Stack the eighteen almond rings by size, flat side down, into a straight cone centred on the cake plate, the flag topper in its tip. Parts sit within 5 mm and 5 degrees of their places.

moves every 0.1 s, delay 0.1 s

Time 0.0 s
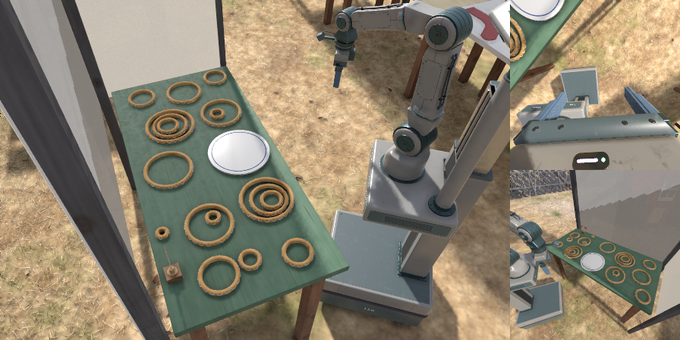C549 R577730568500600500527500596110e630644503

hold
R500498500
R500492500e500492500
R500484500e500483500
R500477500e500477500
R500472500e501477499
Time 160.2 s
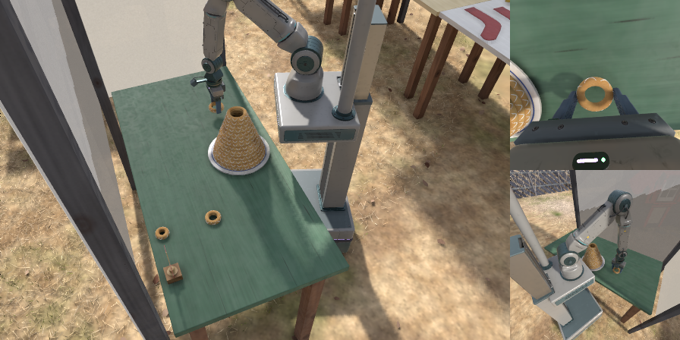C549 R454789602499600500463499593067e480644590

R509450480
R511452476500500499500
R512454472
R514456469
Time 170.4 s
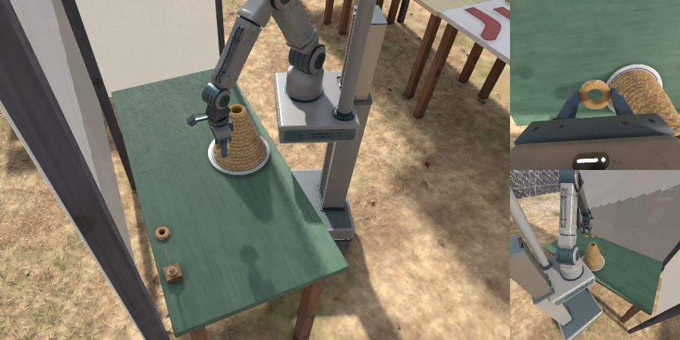C549 R469749499500600500463500593057e516628546

R512476550
R513479550501500499500
R513483551
R513486551
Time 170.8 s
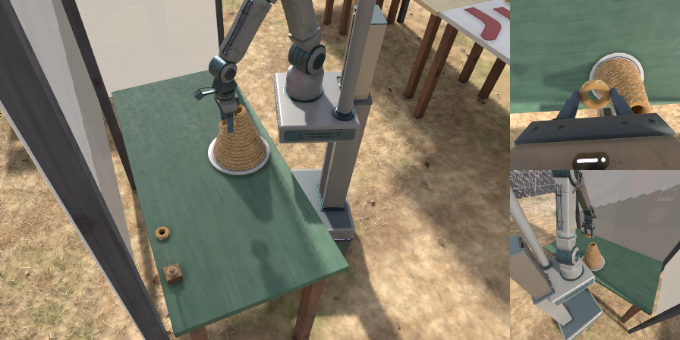C549 R475740519501600500463501593057e526620561

R512493550
R511500545
R508507533
R505511521
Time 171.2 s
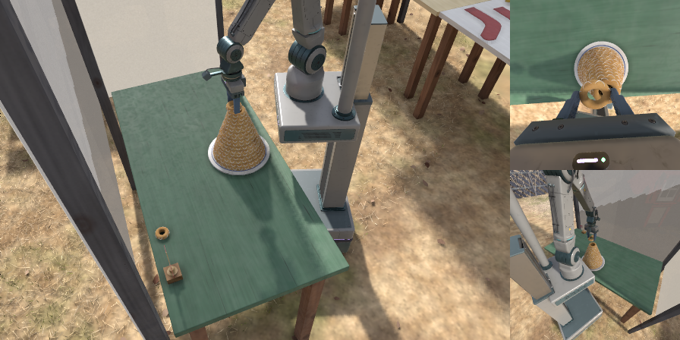C549 R480738538501600500463501593057e534617570

R503510511
R501507504
hold
hold
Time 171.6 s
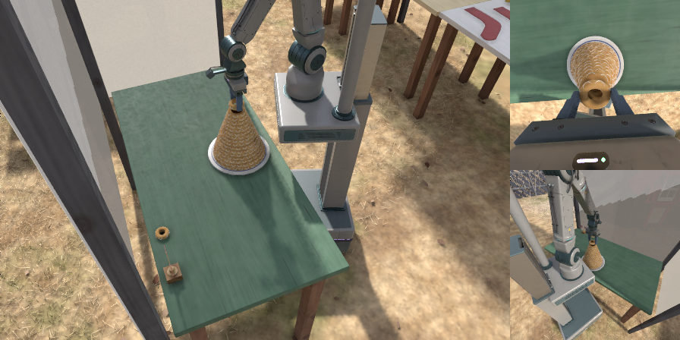C549 R481741542501600500463500593057e532618570

hold
hold
R500506500499500500500
R500512500
R500512500499500501500
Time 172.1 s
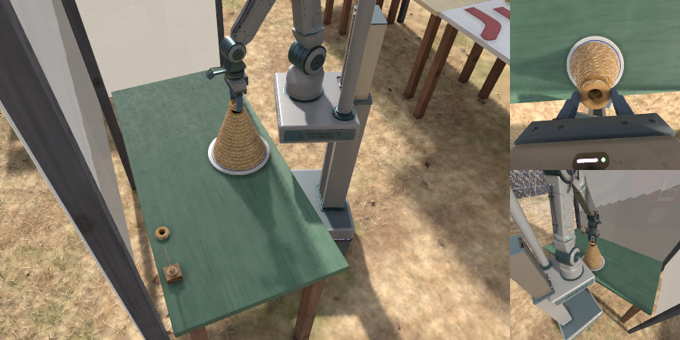C549 R481743542501600499463501593057e531618569

R500508500499500501500
hold
R500501501500500500510
hold
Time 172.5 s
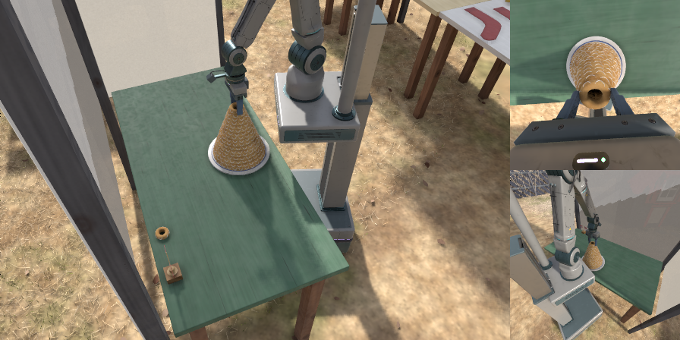C549 R481746542500600498463501593057e530618568

hold
R500500500
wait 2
R500491500
R500481500
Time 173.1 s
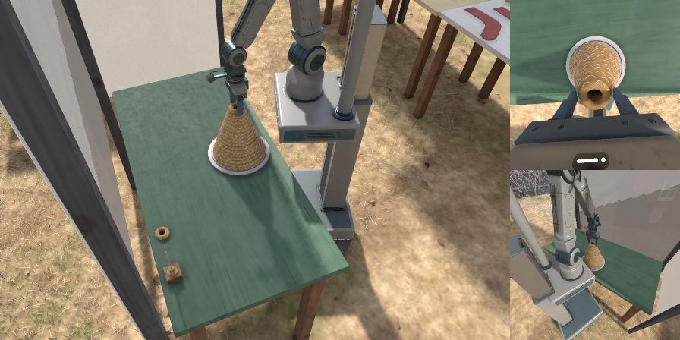C549 R481746542500600499463501593067e530618569

R500472500
R500469500
R500474500
R500482500
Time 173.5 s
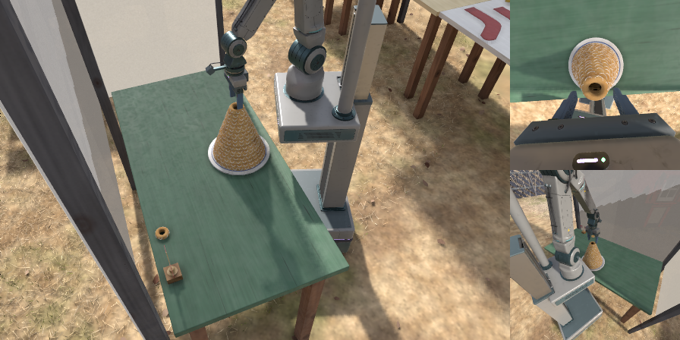C549 R481735542500600499463501593067e539617574

R500492500
hold
hold
hold
B500500504
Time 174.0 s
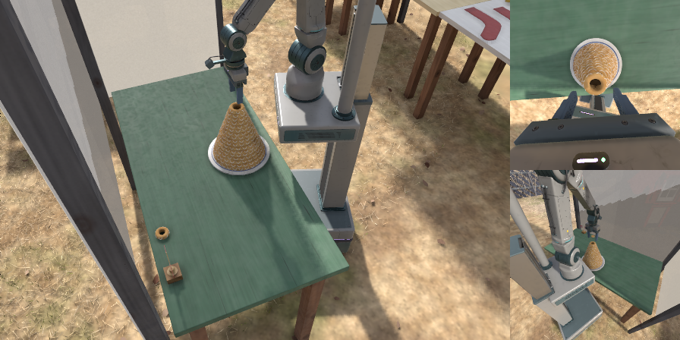C549 R481732542500600499463501593067e540617575

B500500510
B500500519
B500500528
B500500536
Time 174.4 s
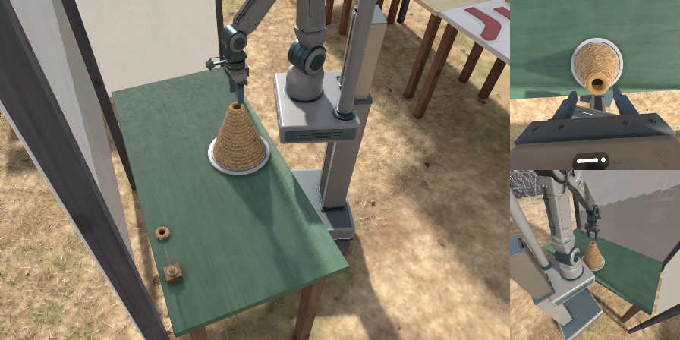C549 R482732539500600499460501592067e540617574

B500500543
B500500550
B500500556
B500500562
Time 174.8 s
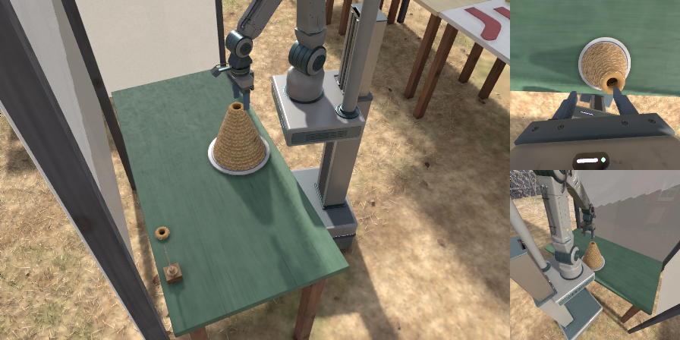C549 R488732530500600499449501586067e541617571

R501499499 B500500567
B500500573
B500500578
B500500582
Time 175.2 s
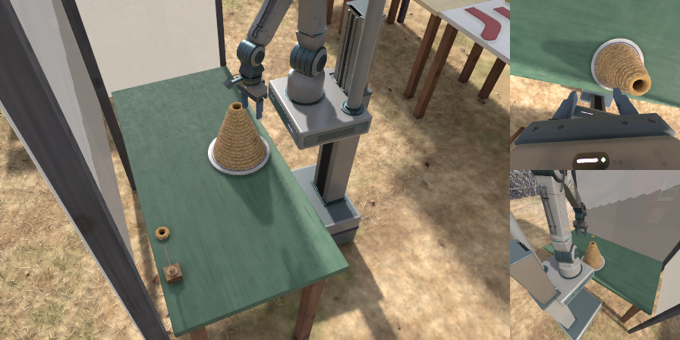C549 R499731516501600499433501574067e543616568

B500500585
B500500588
B500500590
B500500591
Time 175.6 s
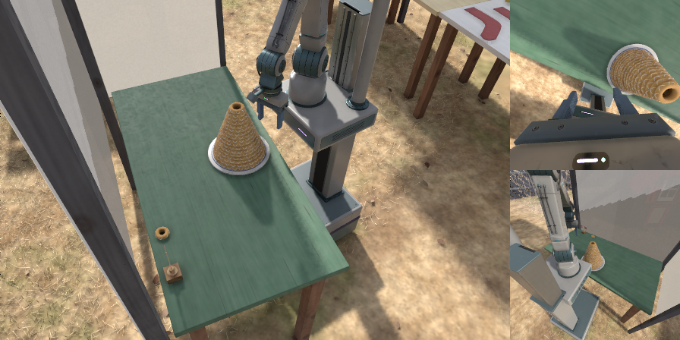C549 R515731503501600499417501556067e546616563

B500500591
B500500591
B500500590
B500500588
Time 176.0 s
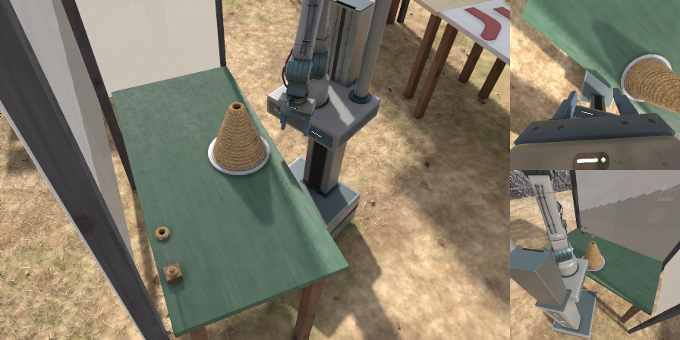C549 R536731494501600499406501534067e551616560

B500500585
B500500582
B499500578
B499500573
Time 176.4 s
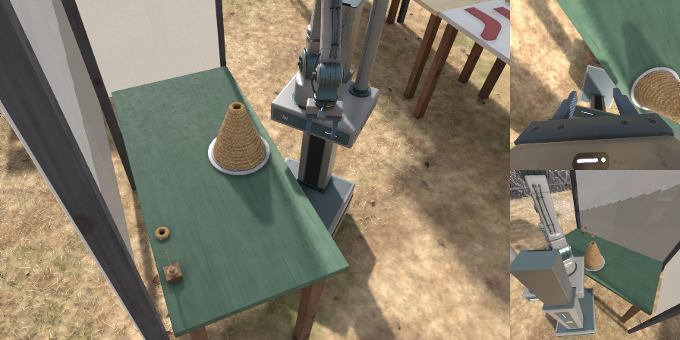C549 R557731490501600500401501511067e555616558

B500500568
R499500500 B500500562
B500500555
B500500548
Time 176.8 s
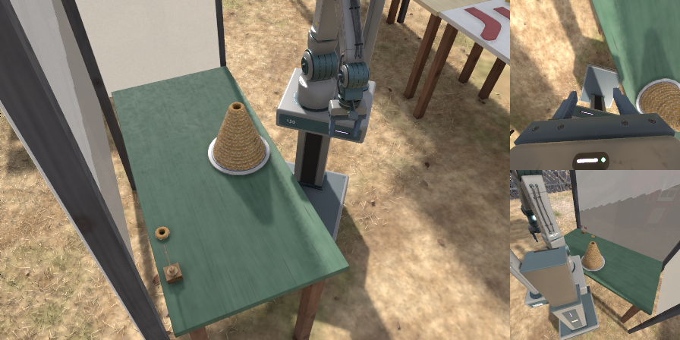C549 R573731491501600500400501492067e559616557

B500500542
B500500534
B500500526
B500500518
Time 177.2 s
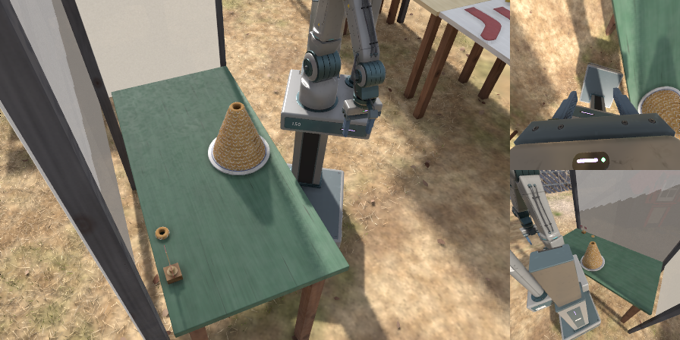C549 R583731493501600500402501481067e562616557

B500500511
R499500500 B503500504
B514500500
B530500499
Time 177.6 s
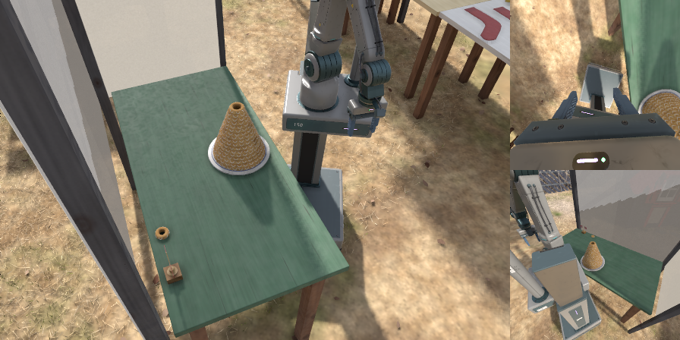C549 R585731493501600500402501478067e562616555

B545500499
B555500499
B559500500
B556500500
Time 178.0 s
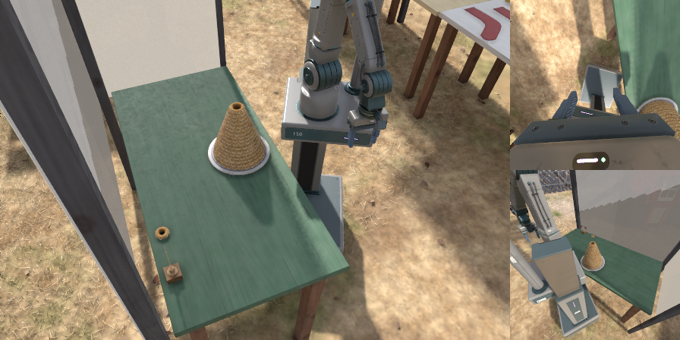C549 R583731474501600500402501478067e559616535

B547500500
B534500500
B517500500
hold
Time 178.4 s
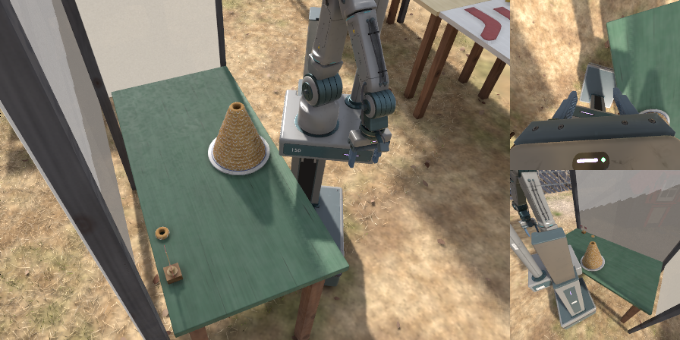C549 R580732457501600500402501478067e557616520

hold
hold
hold
hold
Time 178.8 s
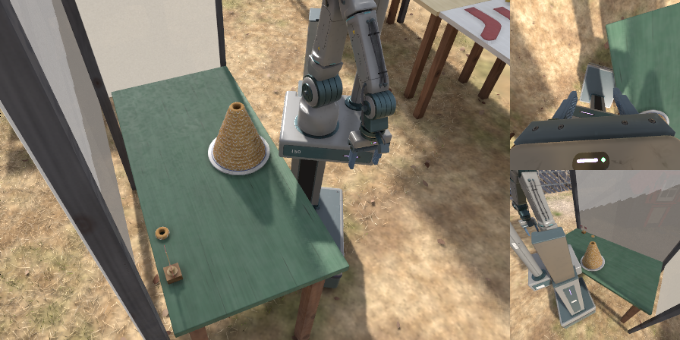C549 R580731457501600500402501478067e557616521

hold
R490500494500502500495
R479501487500504500500
R466501481500506500500
